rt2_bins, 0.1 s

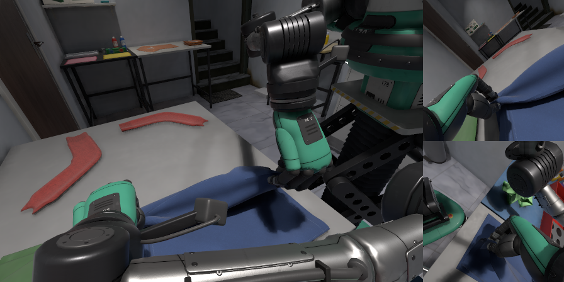R 322 210 232, 16 -32 -93, -43 83 -36, 0, tips 14 38 125, 20 52 126, 3 52 125, -13 47 121, -27 49 109. L 595 275 194, 14 -28 -95, -44 84 -31, 1, tips 15 -35 125, 22 -51 126, 5 -51 126, -13 -48 122, -27 -49 109. Base. Camera 450 467 487, 2 -82 -57, -100 1 -5

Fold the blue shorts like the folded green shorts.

0 126 132 122 124 126 128 255 128 128 128 128 128 128 128 128 128 128 128 128 128 128 128 127 130 126 125 127 129 255 128 128 128 128 128 128 128 128 128 128 128 128 128 128 128 128 128 128
